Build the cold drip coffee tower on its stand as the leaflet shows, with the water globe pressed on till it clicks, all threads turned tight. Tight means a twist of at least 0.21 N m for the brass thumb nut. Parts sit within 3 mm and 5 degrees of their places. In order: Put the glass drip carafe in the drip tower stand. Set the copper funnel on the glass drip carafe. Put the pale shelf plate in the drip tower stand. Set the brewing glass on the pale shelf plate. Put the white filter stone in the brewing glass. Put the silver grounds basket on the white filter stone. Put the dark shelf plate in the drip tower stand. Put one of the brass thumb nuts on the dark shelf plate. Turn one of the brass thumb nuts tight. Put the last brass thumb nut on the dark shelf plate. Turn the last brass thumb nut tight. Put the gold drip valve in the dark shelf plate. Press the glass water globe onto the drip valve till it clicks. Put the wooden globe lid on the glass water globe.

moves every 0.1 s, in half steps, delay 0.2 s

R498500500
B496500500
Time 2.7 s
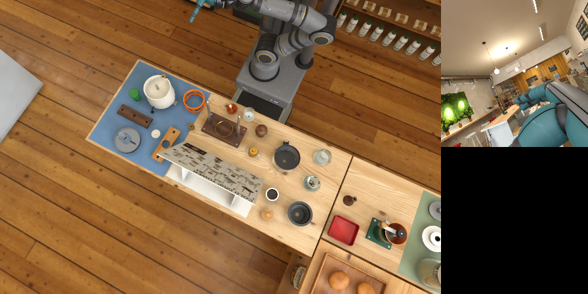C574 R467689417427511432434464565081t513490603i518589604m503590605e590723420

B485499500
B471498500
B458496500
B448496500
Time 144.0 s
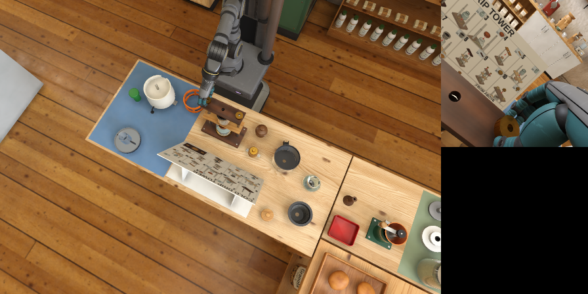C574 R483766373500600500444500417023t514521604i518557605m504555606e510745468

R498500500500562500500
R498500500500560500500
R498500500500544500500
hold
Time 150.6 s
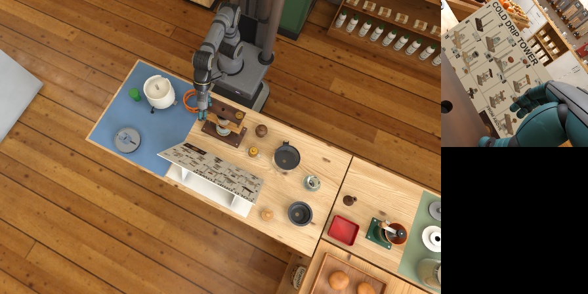C574 R480766362500600500484500401047t527513603i517572606m503573605e504746459

R525504529500482500500t490482501
R536502515500482500500t497481501
R537502499500482500500t503484501
R536500484500482500500t507490501
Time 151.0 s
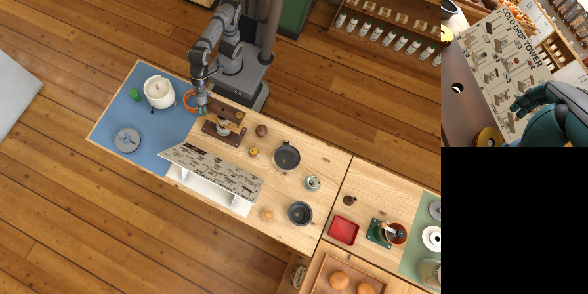C574 R480767367500600500493500400045t503515603i517572606m503573605e506745462

R525500474500484500500t511495501
R515500464500484498500t512501501
R504500456500484500500t512506502
R488502445500482500500t507511501
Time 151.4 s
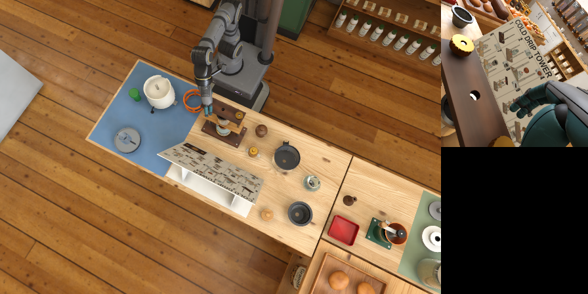C574 R485767366500600500503500400065t504495603i517572606m503573605e506745462

R470502454500482500500t500514501
R451502479500482500500t495514501
R445500512500482500500t491511500
R456500540500482500500t494504500
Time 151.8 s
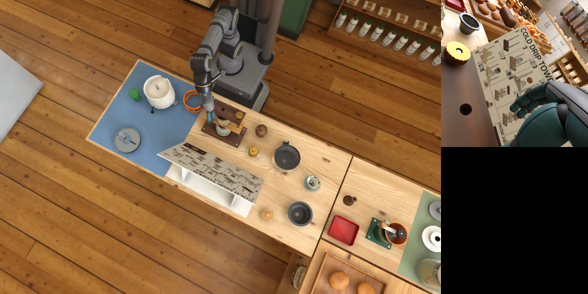C574 R486767359500600500512500401060t523500604i517572606m503573605e502746455

R473498548500486500500t496499500
R485500536
hold
hold
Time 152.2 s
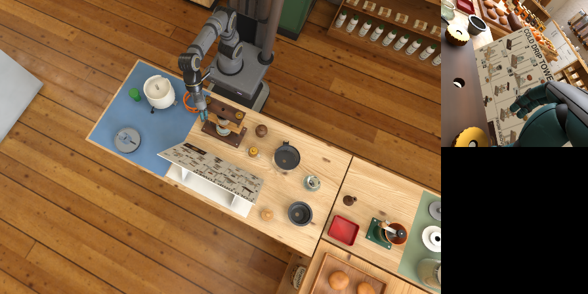C574 R478767363500600500522500402052t514509604i517572606m503573605e500747455

Rt500499500
hold
R502498500
R516498511500494500500
R535500521500490500500
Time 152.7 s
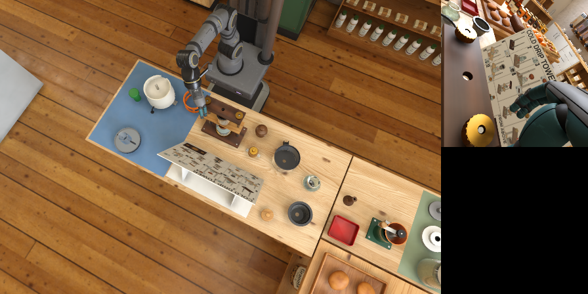C574 R478767365500600500523500403054t513507604i517572606m503573605e501746456

R545500523500484500500
R546500515500484500500
R545500500500482498500
R542500494500484498500
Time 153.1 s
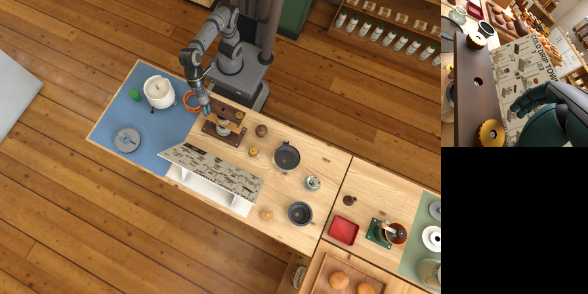C574 R482767368499600500527500404055t511505604i517572606m503573605e503746459

R532500502t503506501
R517500516500498500500t504508501
R485500528500500500500t502509500
R453500532500498500500t500504500
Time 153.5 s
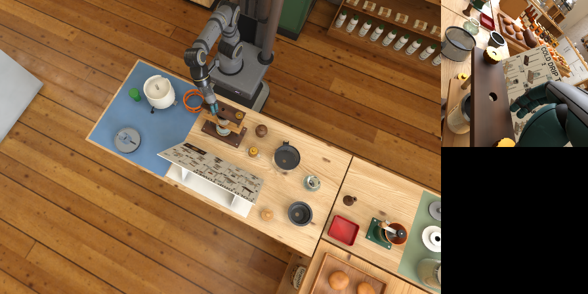C574 R488767368500600500536500407060t513501604i517572606m503573605e504746460

R453502524t499500500
Rt499498500
Rt499498500
hold
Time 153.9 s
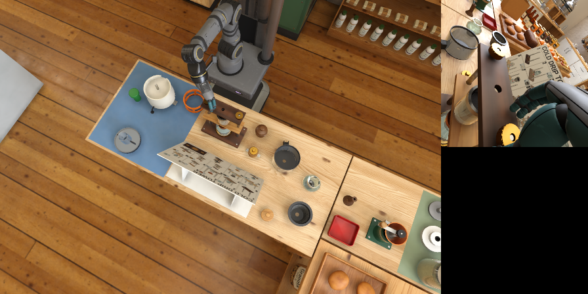C574 R484767373500600500537500407052t514508605i517572606m503573605e505745462

hold
Rt500502500i500498500m500497500
R496498499t500505500i500496500m500495500
Rm500495500
Rt500504500i500496500m500495500
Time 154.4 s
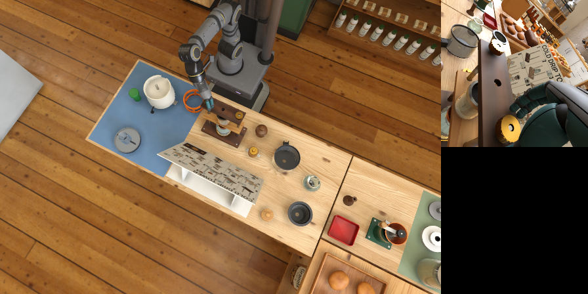C574 R483767373500600500537500407052t513507605i517571606m503572605e505745462

Rt500504500i500496500m500495500
Rt500504500i500495500m500495500
Rt500504500i500495500m500495500
Rt500504500i500494500m500495500
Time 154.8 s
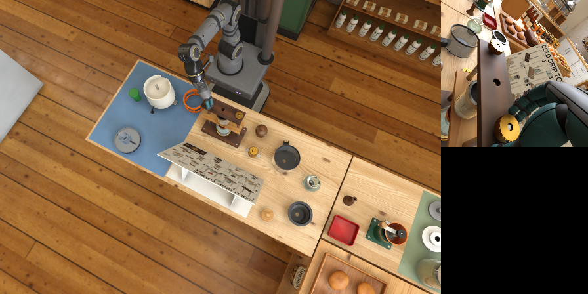C574 R483767373500600500537500407041t513512605i517566606m503565605e505745462

Rt500504500i500494500m500495500
Rt499504500i500494500m500495500
Rt499504500i500499500m500495500
R498500500t500505500m500495500
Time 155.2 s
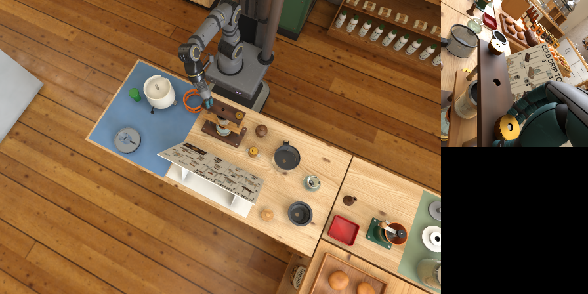C574 R483767373500600500537500407031t513517605i517560606m503559605e505745462

Rt500505500m500501500
Rt500505500
Rt501508498i500492498m500496498
Rt502523492i500482495m500489497
Rt503529487i499477492m501486495
Ri499479493m501488496
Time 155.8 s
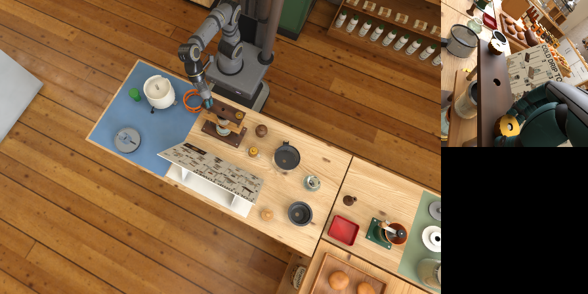C574 R483767373500600500537500407024t513522605i518559605m503558605e505745462

R498500500500504500500t503529488i499479493m501488496
R498498500500522500500
R498498500500544500500t503529488
R498500500500560500500
R498500502500568500500t505533484i498478491m500487494
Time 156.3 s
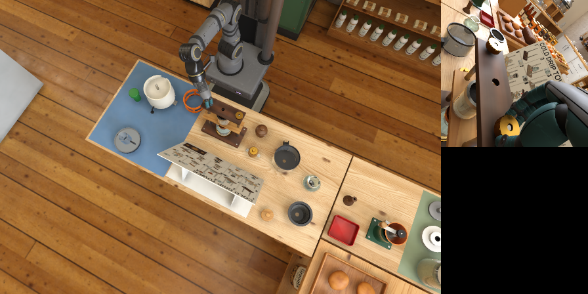C574 R483767373500600500531500405022t512523604i519557605m503556605e505745462

R496500501500572500500t507537481i498476489m500485493
R496498501500572500500t509540478i498473488m501483493
R494498501500572500500
R494498501500570500500
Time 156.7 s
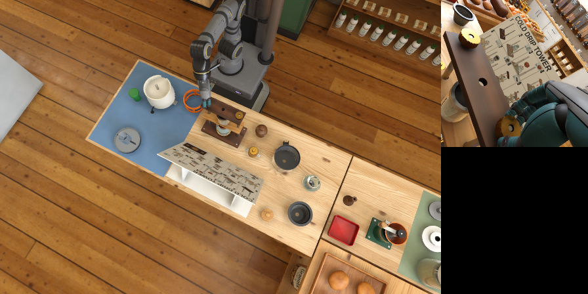C574 R483767373500600500495500400021t509523604i518557605m502556605e510745467

R494498501500552500500m500483492
hold
Rt515539478m499482492
hold
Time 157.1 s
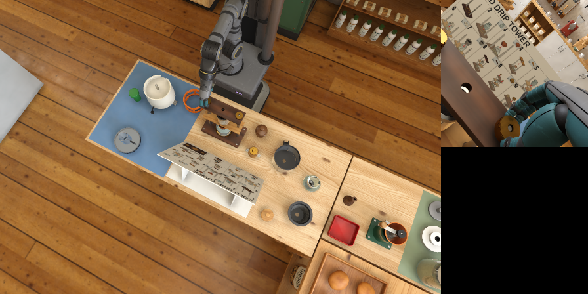C574 R483767373500600500462500408020t506524604i519556605m504556605e513745469

Rt516539478m501485494
hold
R498498502500510500500
R498500500500528500500
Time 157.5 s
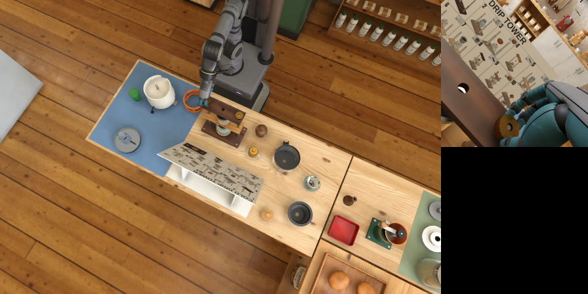C574 R483767373500600500459500409019t507524604i519556605m501554605e513745469

R498498500500534500500
R498498500500528500500t516540477i498472487m503487494
hold
hold
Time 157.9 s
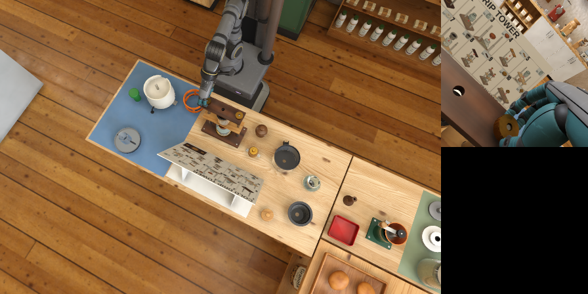C574 R483767373500600500449500414019t507524604i519556605m502553605e513745469

hold
hold
R507498497t511532485i500479492m500492496
Rt504512497i500492498m500497499
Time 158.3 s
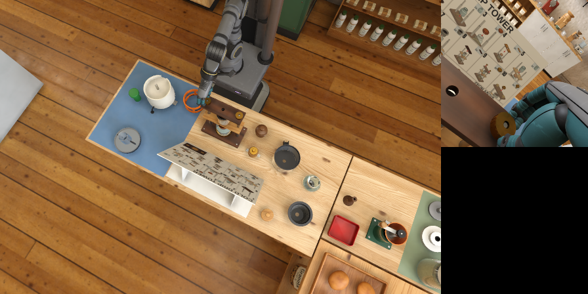C574 R482767374500600500445500417018t510524604i516556605m504552604e513745468

Rt500499500i501500500m500501500
Rt500499500i501501500m500501500
Rt501498500i500501500m500502500
Rt501498500i500502500m500502500
Rt502494500i500505500m500505500
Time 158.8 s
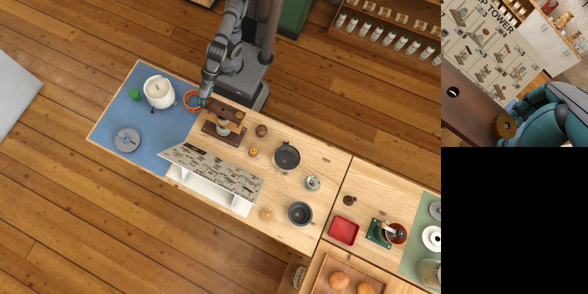C574 R482767373500600500444500417023t509521604i516559605m504555605e513745468

Rt503489500i501511500m500511500
Rt503492500i501508500m500512500
Rt502496500i501503500m500507500
Rt501500500i501498500m499501500
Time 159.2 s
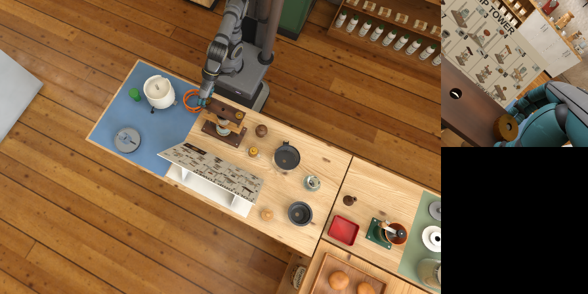C574 R483767373500600500445500417038t511514604i517567606m504563605e513745468

hold
Rt500501500
Ri500499500m500499500
R498498500500488500500t500497500i500503500m500504500
R498500500500468500500m500504500
R498500500500448500500
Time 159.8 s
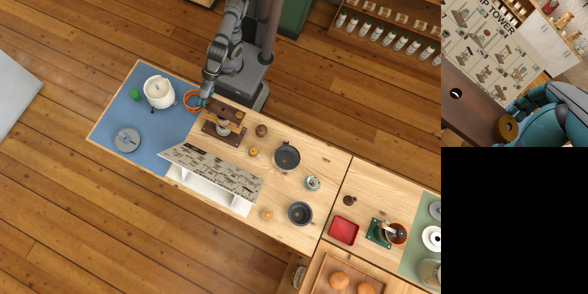C574 R483767373500600500445500417041t513513604i518566606m503566605e513745468

R498500500500438500500
R500500500500432500500
R498500500500432500500
R498500500500432500500
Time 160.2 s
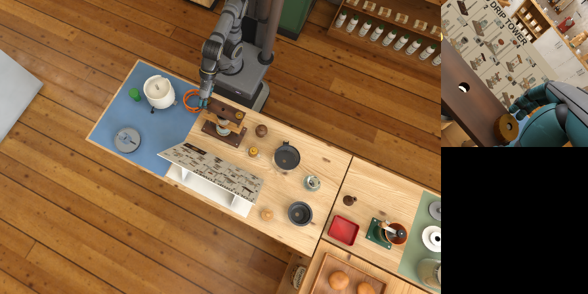C574 R483767373500600500465500406047t512510604i518569606m503570605e513745469

R498500500500432500500
R498502500500430500500
R500500500500430500500
R498502500500442500500
